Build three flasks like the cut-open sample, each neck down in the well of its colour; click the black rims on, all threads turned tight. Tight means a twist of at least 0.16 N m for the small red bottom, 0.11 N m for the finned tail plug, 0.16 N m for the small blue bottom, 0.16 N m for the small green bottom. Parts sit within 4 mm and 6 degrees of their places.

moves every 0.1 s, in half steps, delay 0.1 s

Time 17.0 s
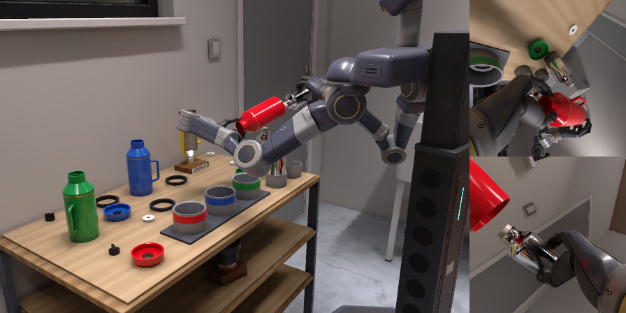C518 R570580674480546587450419531063t515511624i524590626m506589625r489543556l478542551e651628640 L504601631578474556480403483034t515481624i525435624m510427625r490457556l478458551e513603543

R504460498e501460498 L504460498t506453480i496517494m495529487e500460503
R502460497e500460500 L504460498e500458503
R501458498e499458502 L503458500e499458502
R503456500e499458502 L503456500t509453480e498458503
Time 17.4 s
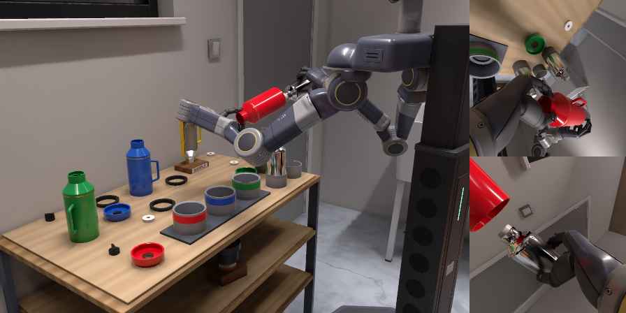C518 R570570674479546586450419531063t515511624i524590626m506589625r489543556l478542551e651619640 L504591631578474556480403483034t512481624i525435624m512428625r490457556l478458551e513594542

R504458498e499460502 L503456500e499458504
R504460498e499460502 L503458500t510453480m493529486e499460504
R503460500e499460502 L503460500e500460503
R503460500e501460498 L504462498e500460503
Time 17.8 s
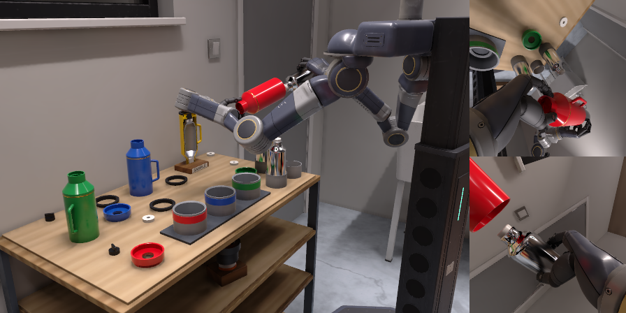C518 R570561674479546586450419531063t515511624i524590626m506589625r489543556l478542551e651610640 L504582631578474556480403483033t515480624i525436624m514429625r490457556l478458551e513585543

R503458500e501460498 L504458498e500458503
R504460498e501460498 L503458500t508453479m492529486e499458502
R504460498t506551482e502460501 L503458500e498458503
R503464500e504462498 L504464498e500460503
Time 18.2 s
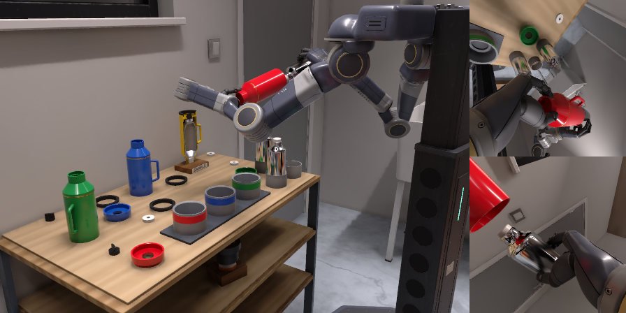C518 R570552674479546586450419531063t515511624i524590626m506589625r489543556l478542551e652601639 L504573631578474556480403483031t519479624i524437624m507428625r490457556l478458551e513576543

R503474500e509468491 L504474498t502454479i497518494m500533486e502464504
R504486498e507482493 L501488498t498479489i497517494m500510499e500478503
Li496521492m500501505e499492504
R503500500 L503498500t494517510i500501502m501486513r500503510l501502509
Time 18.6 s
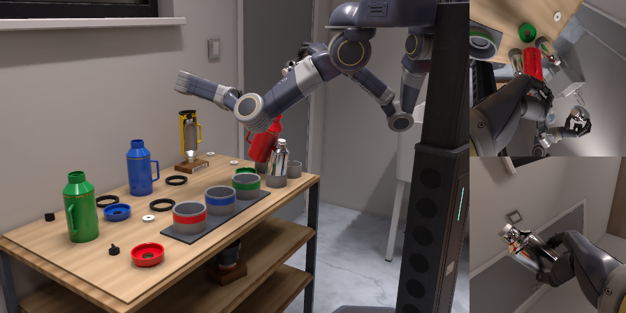C518 R570547674479546586450419531063t516511625i524590626m506589625r489543556l478542551e653594638 L504569631578474556480404483000t521447615i524442624m505459614r490457556l478458551e514569542

Lt494514509i500501501m501489510
Lt495511508i499503501m501494507
Lt498501502i500505500m501501501
Lt500496500i500505500
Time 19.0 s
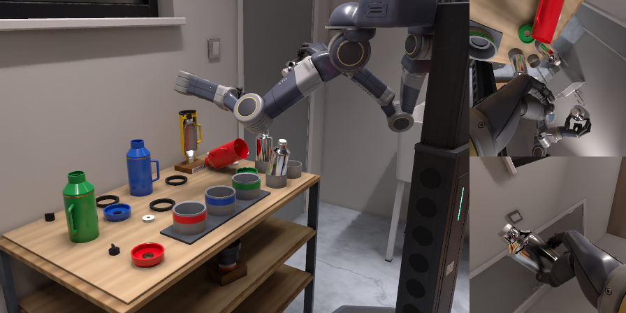C518 R570548674479546586450419531063t516511625i524590626m506589625r489543556l478542551e653595638 L504569631578474556480404483000t515461624i524444625m506448625r490460565l479461559e514569543

Lt501486495i498507497m500507496l500500499
Lt504469484i496514493m498515491r500499498l500500497
Lt504469483i496514493m498515491r500500497l501500497
Lt502478490i498509496m498511494r500500497
